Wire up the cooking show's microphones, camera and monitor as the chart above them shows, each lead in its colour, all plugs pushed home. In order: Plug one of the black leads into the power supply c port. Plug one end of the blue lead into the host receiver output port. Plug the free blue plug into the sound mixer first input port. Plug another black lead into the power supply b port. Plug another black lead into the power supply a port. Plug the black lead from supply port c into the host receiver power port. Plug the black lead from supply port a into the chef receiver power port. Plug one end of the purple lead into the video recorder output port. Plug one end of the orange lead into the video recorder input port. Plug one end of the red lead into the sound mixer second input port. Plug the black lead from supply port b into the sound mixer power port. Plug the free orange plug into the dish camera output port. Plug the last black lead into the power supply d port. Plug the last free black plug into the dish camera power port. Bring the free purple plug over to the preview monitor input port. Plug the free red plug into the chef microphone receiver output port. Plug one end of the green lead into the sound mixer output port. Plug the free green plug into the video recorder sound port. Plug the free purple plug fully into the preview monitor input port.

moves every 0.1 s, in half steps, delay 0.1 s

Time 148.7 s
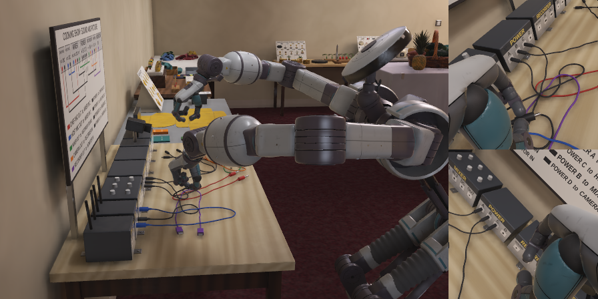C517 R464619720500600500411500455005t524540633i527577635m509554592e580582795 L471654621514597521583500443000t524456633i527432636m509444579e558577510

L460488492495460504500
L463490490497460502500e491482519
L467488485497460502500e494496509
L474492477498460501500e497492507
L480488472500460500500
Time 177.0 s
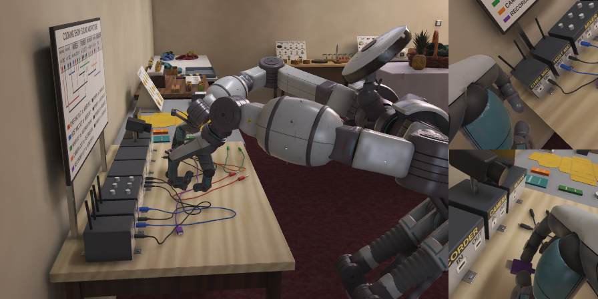C517 R448655727463593495487501599005t525538633i529573636m509556578e555577775 L480618531500600500596500471005t524460633i526423635m509446592e608581475

R462536547501506504500
R474522532
R486510515
R495502504500502503500t503518492i502482489
Rt503514494i501485491m500500499
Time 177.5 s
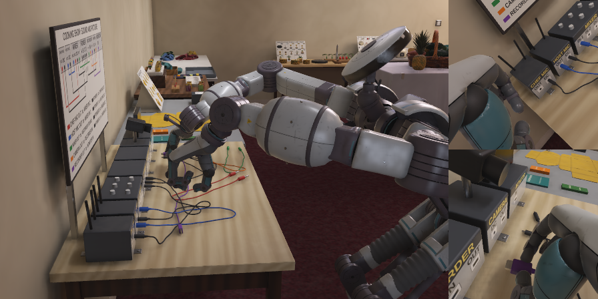C517 R441662736460592496491500600005t525538633i529573636m509556578e554581775 L480618531500600500596500471005t524460633i526423635m509446592e608581475

R500502497501500502500t503510496i501489494m500501498
Rt502509496i502491495m500500499
Rt501509496
Rm500500501
R497500500
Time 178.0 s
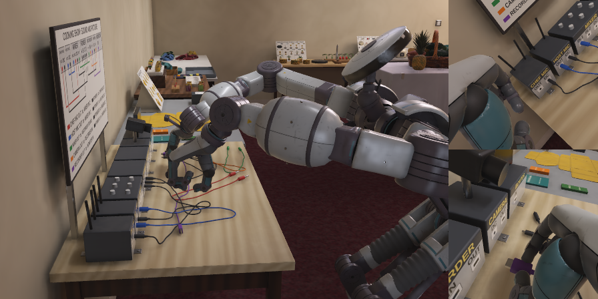C517 R441662736459591497491500600006t527538633i527573636m509556577e554581775 L480618531500600500596500471005t524460633i526423635m509446592e608581475

R486508498501500494500
R470516497503500490500
R459524495503500488500
R456524495506502488500
R464520494504502492500t500511495i502489494
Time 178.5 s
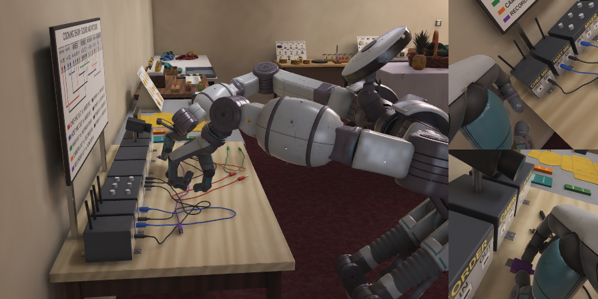C517 R435666735466594498492499600006t527538633i527573636m509556578e549582770 L480619531500600500596500471005t524460633i526423635m509446592e608581475

R472512496t500514494i502487493
R486506501t501516493i503485492
Rt501512495i502489494
Rt501509496i502491495
hold
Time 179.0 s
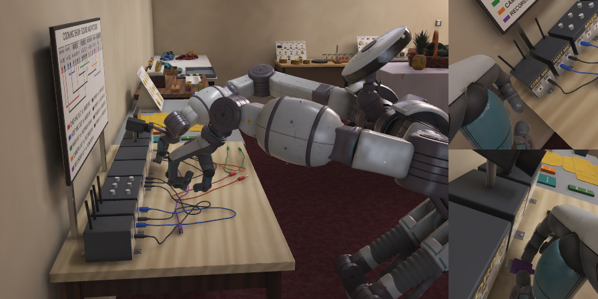C517 R430669735468595500492497600006t526538633i527573636m509556578e543584764 L480618531500600500596500471005t524460633i526423635m509446592e608581475

hold
R493498497502502499500
R486498495502504499500
R485498493500504500500
R489498498
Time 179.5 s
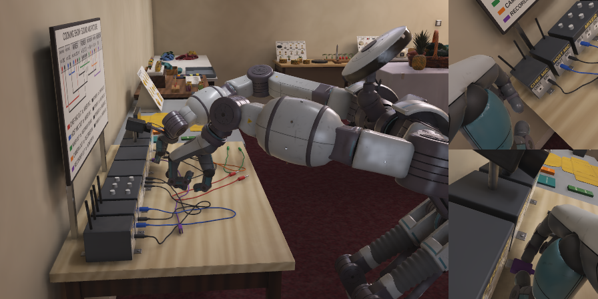C517 R428668734469595501494497600006t526538633i527573636m509556578e542584762 L481618531500600500596500471005t524460633i526423635m509446592e608581475

R494500502
R498502504t500510496i501490495e496496498
R498506504t501512496i502488494e499498498
R497504502t501509497i502491496e498498497
hold
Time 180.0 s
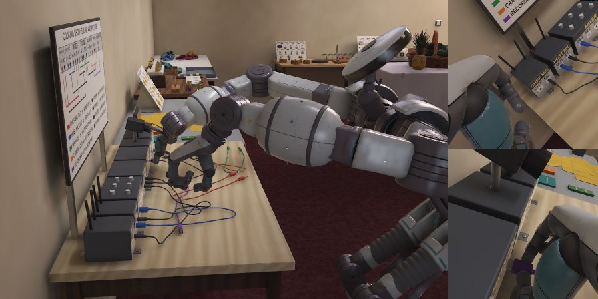C517 R427669735468595501494497600006t525538633i527573636m509556578e541584761 L481618531500600500596500471005t524460633i526423635m509446592e608581475

R497500500t501511496i501489494
R496500498497502500500t502513495i502487493
R493500497494504499500i502488493
R493500497502506499500t502510496i502490495
R492500496510506500500t502512495i502488493
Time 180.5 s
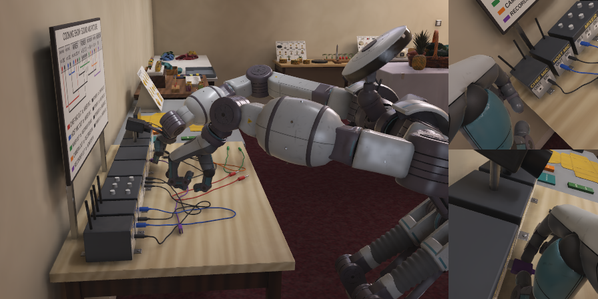C517 R427669735468595500496499600006t525538633i528573636m509556578e541584760 L481618531500600500596500471005t524460633i526423635m509446592e608581475

R492502496504506499500t502514494i502486492
R490502497493506500500t503516493i503484491
R490502500494506499500t503518493i503482490
R490502500502502499500t504520491i504480488
R489502495
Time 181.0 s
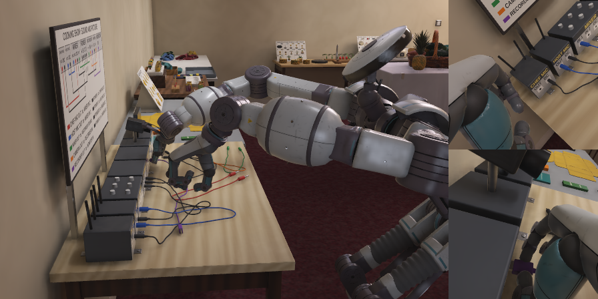C517 R426669735468595502502498600005t523539632i530573636m509556578e539585758 L481618531500600500596500471005t524460633i526423635m509446592e608581475

R489504495
R490504500
R490504500500500500500
R489502498
hold
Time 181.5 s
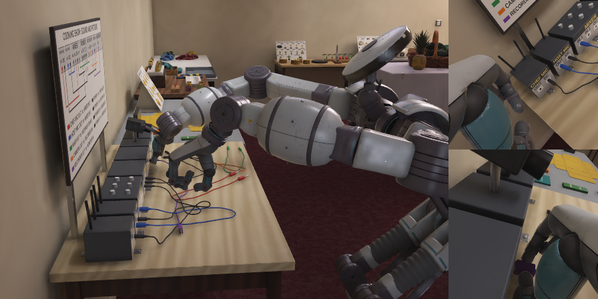C517 R425669735468595503501497600005t523539633i527573636m509556578e538585757 L481618531500600500596500471005t524460633i526423635m509446592e608581475

R490504497
R493504497
hold
hold
R500502500
